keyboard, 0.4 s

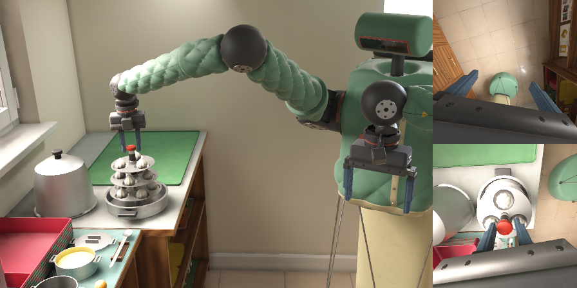R -310 614 1580, 1 100 0, 100 -1 8, 38. L 307 507 947, 0 100 0, -84 0 54, 110. Base. Camera 830, -2 36 93, 100 5 0

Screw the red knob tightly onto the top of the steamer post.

R> x38
